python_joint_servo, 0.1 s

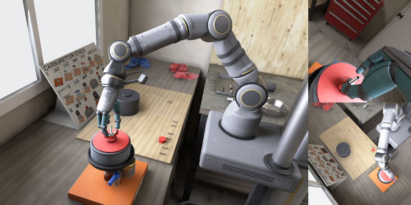R joints 2 34 39 84 16 51 -59, 442 315 1042, -14 2 -99, 13 99 0, 19, tips 20 17 104, 13 61 105, 5 36 62. Torso joints 585. Base. Camera 209 779 1430, 21 -84 -49, -95 -29 9
arm.servo_j([0.027, 0.602, 0.685, 1.469, 0.284, 0.894, -1.036])
arm.gripper.move(0.019)
arm.move_thumb(0.020, 0.017, 0.104)
arm.move_index(0.013, 0.061, 0.105)
arm.move_middle(0.005, 0.036, 0.062)
torso.move(0.585)
base.move(0.000, 0.000, 0.000)

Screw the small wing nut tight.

arm.servo_j([0.024, 0.576, 0.686, 1.427, 0.283, 0.950, -1.009])
arm.gripper.move(0.018)
arm.move_thumb(0.015, 0.018, 0.104)
arm.move_middle(0.005, 0.036, 0.063)
